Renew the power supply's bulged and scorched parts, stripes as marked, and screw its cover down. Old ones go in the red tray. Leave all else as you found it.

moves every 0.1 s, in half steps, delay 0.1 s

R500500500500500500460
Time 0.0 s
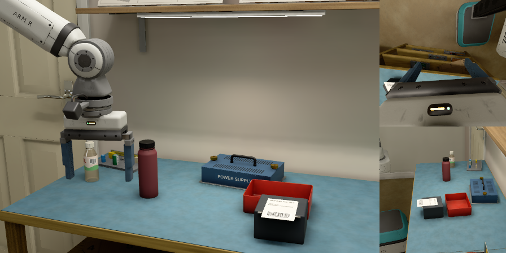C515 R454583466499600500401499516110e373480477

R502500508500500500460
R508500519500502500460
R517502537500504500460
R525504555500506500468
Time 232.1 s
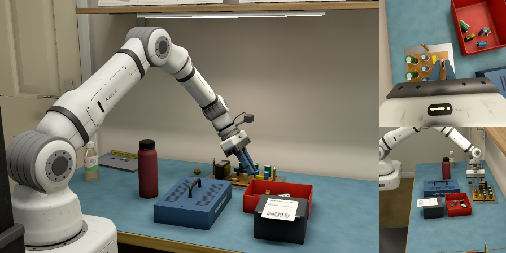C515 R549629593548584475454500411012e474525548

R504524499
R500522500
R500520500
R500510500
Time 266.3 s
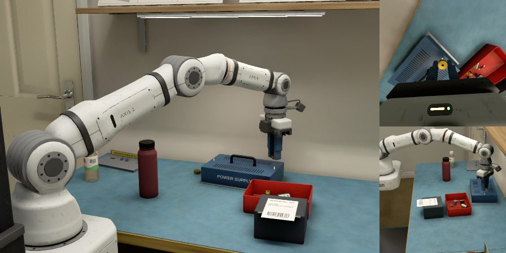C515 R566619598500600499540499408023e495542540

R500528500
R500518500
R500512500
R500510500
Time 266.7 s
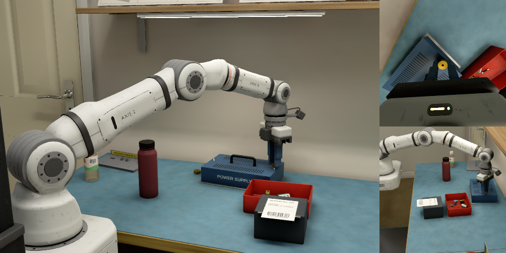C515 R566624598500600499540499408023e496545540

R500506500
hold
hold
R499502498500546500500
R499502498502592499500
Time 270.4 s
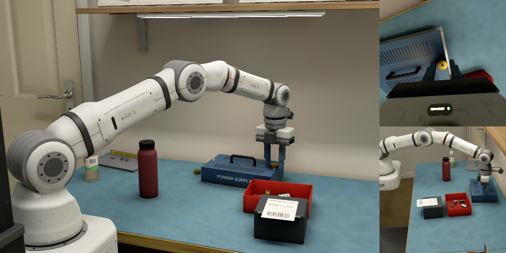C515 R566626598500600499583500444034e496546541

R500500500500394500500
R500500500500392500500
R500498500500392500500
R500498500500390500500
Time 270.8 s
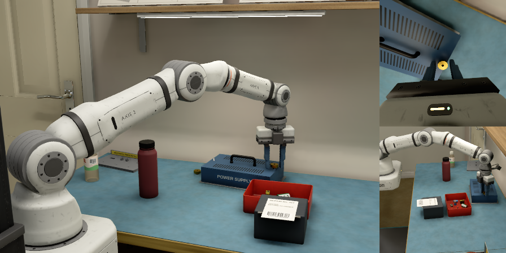C515 R566626598500600500599500513034e496546540

R500498500500390500500
R500500500498392499500
R500500500498392499500
R500500500500392500500
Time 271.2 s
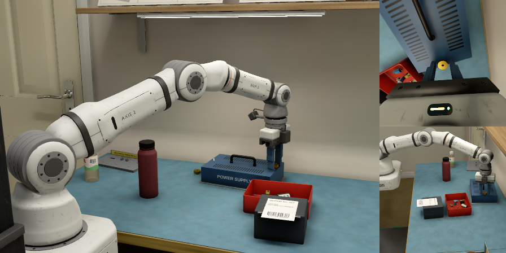C515 R566626598500600500558500582034e496546540

R499500498500392500500
R499498498500390500500
R500498500498390501500
R500500500498392501500
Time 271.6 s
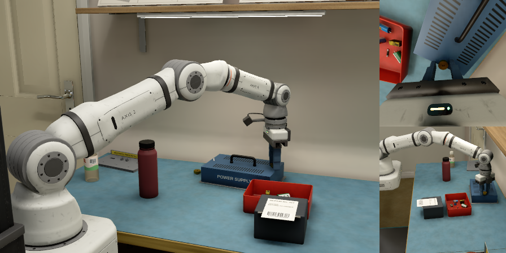C515 R566625598500600500479500598034e496545540

R500500500500392500500
R500498500499392498500
R500498500499390498500
R498500501500390500500
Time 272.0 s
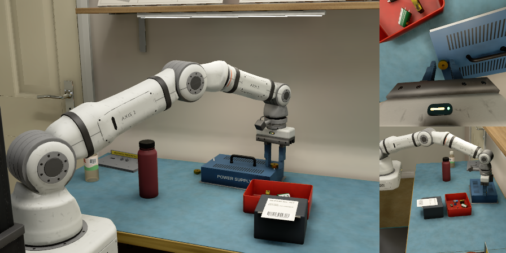C515 R566625598500600500414500552034e496546540

R500500500498392501500
R502498499498392499500
R500500500500392500500
R499498498500392500500
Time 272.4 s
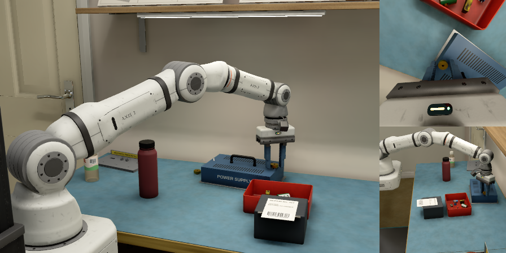C515 R566625599500600499404500472034e496546541

R499500498500390500500
R498500501499390498500
R500500500499392498500
R500498500500392500500
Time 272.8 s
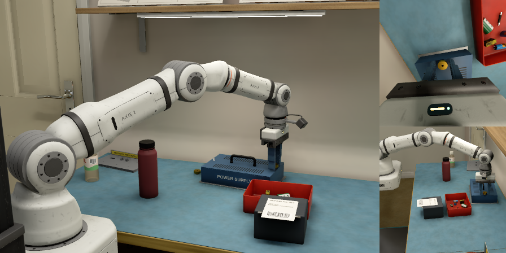C515 R566626598500600500455500411034e496545540

R500498500498392501500
R500500500498398501500
R500500500500436500500
hold
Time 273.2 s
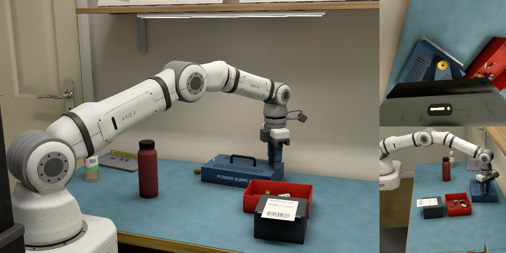C515 R566625599500600499533499406034e496546541

hold
R500498500500500500466
hold
hold
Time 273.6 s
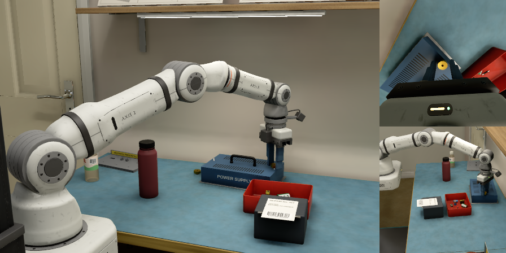C515 R566625598500600500542500409034e496546540

hold
R499500498
hold
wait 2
R499500498500546500500
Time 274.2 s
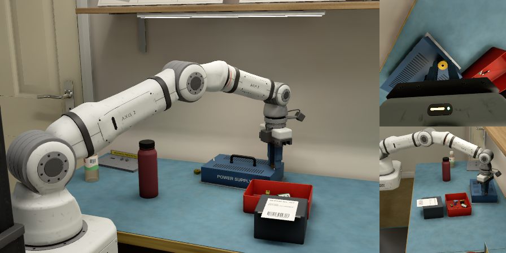C515 R566625599500600500542500409023e496546540

R499500498500592500500
R499500498500606500500
R499500498502608499500
R500500500502610499500
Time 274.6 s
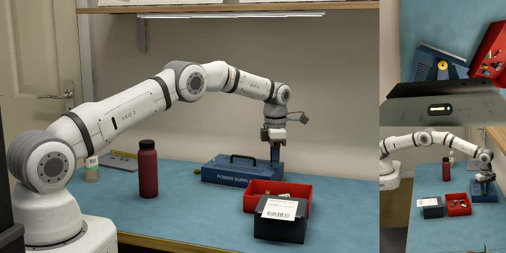C515 R566625598500600499489499401023e496546541

R500500500500608500500
R500500500502608501500
R500500500502610501500
R500500500502610499500
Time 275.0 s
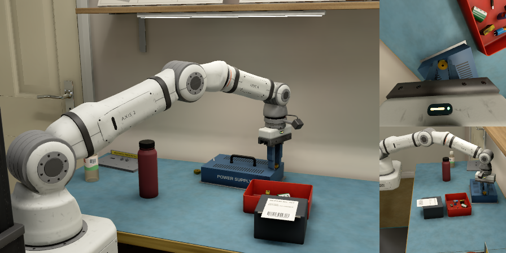C515 R566625598500600500420500440023e496546540

R500500500500608500500
R500500500500608500500
R500500500502608499500
R500500500502608499500
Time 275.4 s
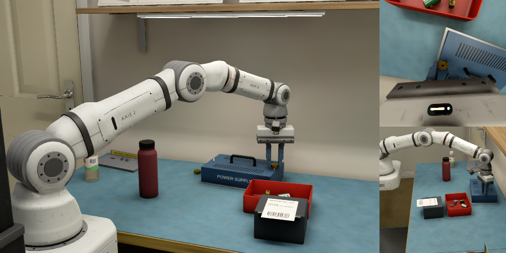C515 R566625598500600499402500518023e496546541

R500500500502610499500
R502500499500610500500
R502500499501608502500
R502500499502608499500
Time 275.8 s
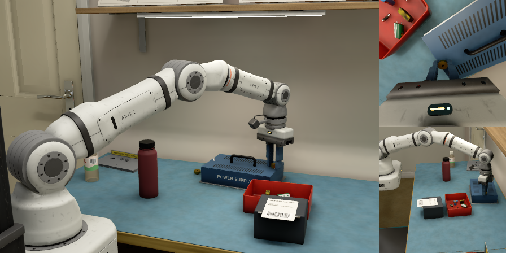C515 R566625598500600499446501584023e496546541

R502500499502610499500
R502500499502610499500
R502500499502608499500
R502502499502608499500
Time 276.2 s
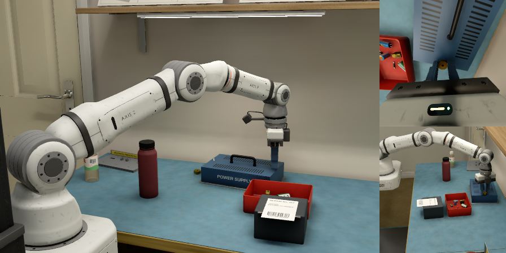C515 R566625599500600499526501597023e496546541

R502502499502610499500
R501502498502610499500
R501502498502608499500
R501502498502608499500
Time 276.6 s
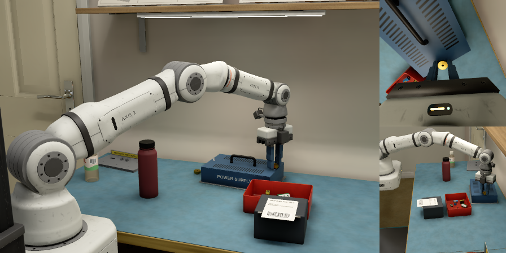C515 R566625599500600499588500547023e496546541

R501502498502610499500
R501502498502610499500
R501502498500602500511
R499502498500562500500
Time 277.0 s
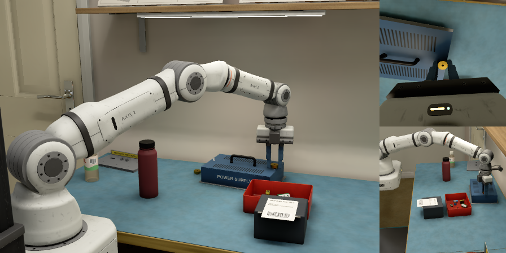C515 R566625599500600500594500467023e496546540

R499502498500522500500
R500498500
R500498500500492500500
R500500500500454500500
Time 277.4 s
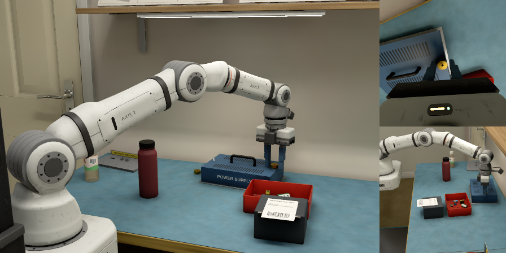C515 R566626598500600500581500442034e496546540

R500498500499412498500
R500498500499394498500
R500500500500392500500
R500500500498392501500
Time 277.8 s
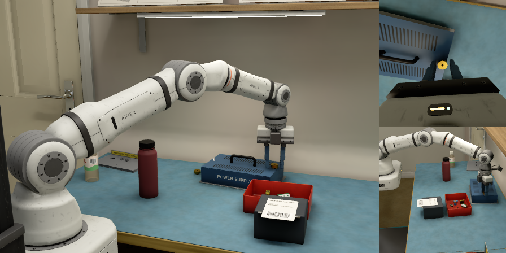C515 R566626598500600500600500493034e496545540

R500500500498392501500
R498498501500390500500
R499500498500390500500
R499500498499392498500
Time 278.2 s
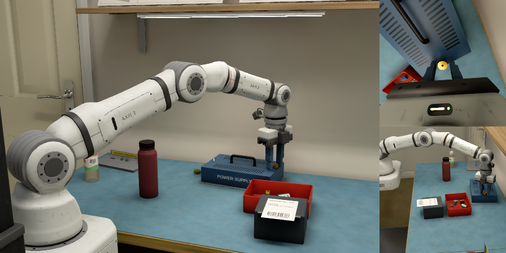C515 R566626599500600500573500568034e496546541

R500500500499392498500
R500498500500392500500
R500500500498392501500
R500500500498390501500
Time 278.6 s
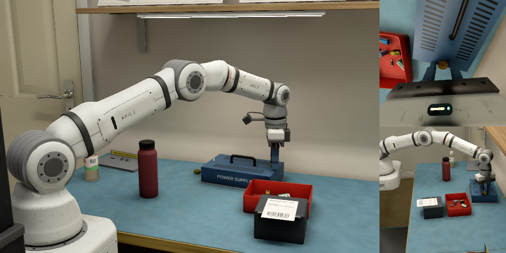C515 R566626598500600500500500600034e496545540

R500498500500390500500
R499498498500392500500
R500500500499392498500
R500500500499390498500
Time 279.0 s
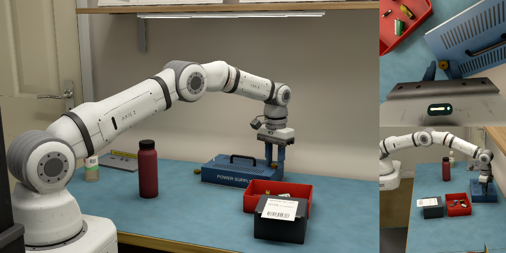C515 R566626598500600500427500568034e496546540

R500500500498390501500
R500498500498392501500
R500500500499392498500
R500498500499392498500
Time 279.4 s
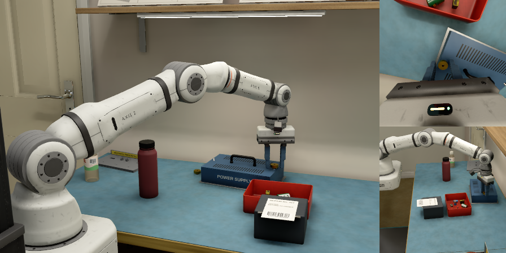C515 R566626598500600500400500492034e496546541

R499498498500392500500
R500502500500390500500
R500500500500390500500
R498498501498392499500
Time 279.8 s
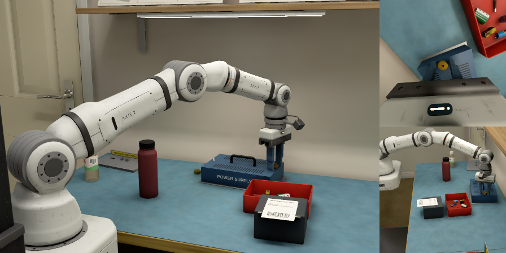C515 R566626598500600500438500422034e496546540

R500500500498392499500
R500500500500392500500
R499500498500398500500
R499498498500436500500
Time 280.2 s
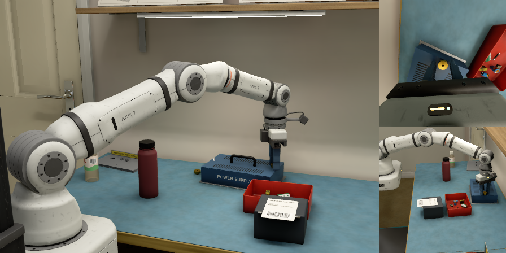C515 R566626599500600500515500401034e496546541

R500498500500478500500
hold
R500500500500500500466
hold
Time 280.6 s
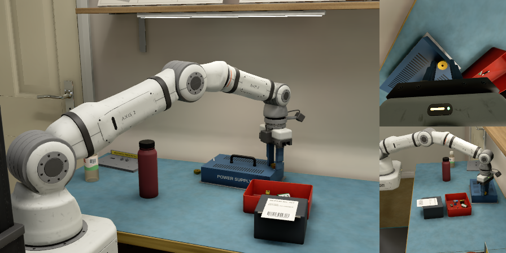C515 R566626598500600500542500409034e496546540

hold
hold
hold
hold
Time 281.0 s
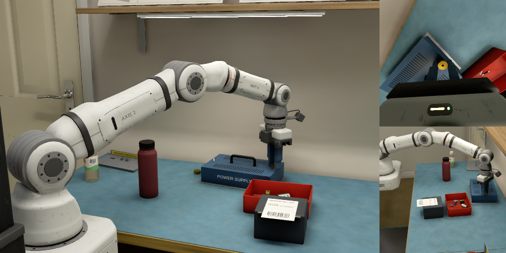C515 R566626599500600500542500409024e496546541

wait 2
R499500498500546500500
R499500498500592500500
R499500498500608500500
R500500500502608499500
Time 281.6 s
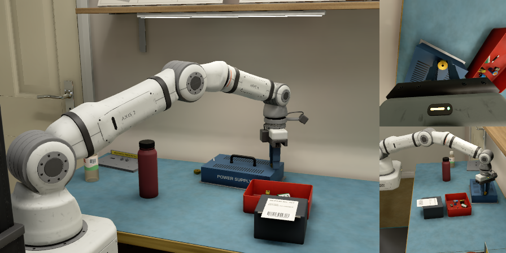C515 R566626598500600499499499400024e496546541

R500500500502608499500
R500500500502610501500
R500500500502610501500
R500500500502608499500
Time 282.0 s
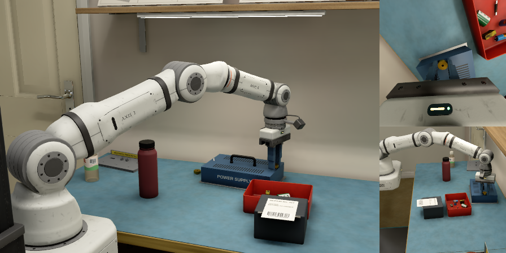C515 R566626598500600499426499433024e496546541

R500500500502608499500
R500500500502610499500
R500500500502610499500
R500500500502608499500
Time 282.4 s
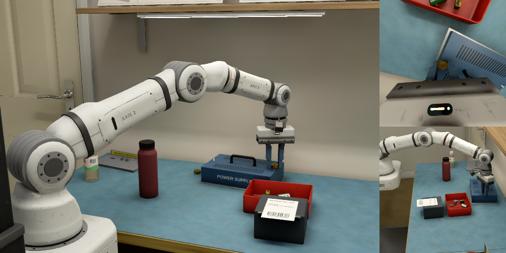C515 R566626598500600500400500508024e496546541

R500500500500608500500
R500500500500610500500
R500500500500610500500
R502500499502608499500
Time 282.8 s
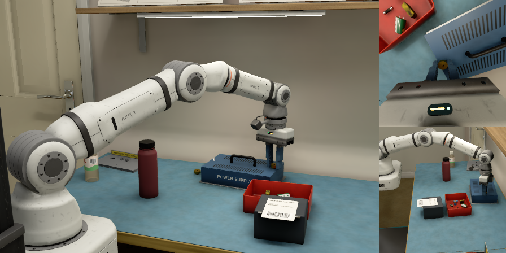C515 R566626598500600499438500579024e496546541

R502500499502608499500
R502500499502610499500
R502500499502610499500
R502500499502608499500
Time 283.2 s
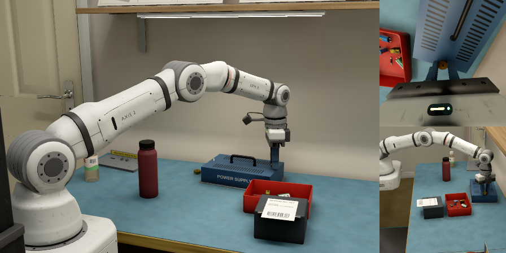C515 R566626598500600499516501599024e496546541

R502500499502608499500
R502500499502610499500
R502500499502610499500
R502500499502608499500
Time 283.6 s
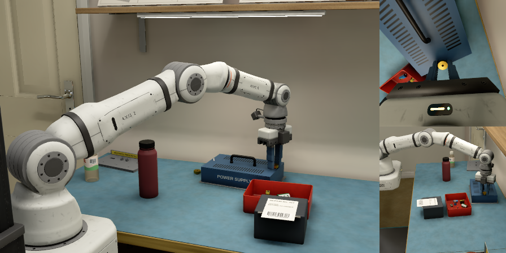C515 R566626599500600499583501555024e496547541

R501500498502608499500
R501500498502610499500
R501500498501610498500
R499500498501602498511
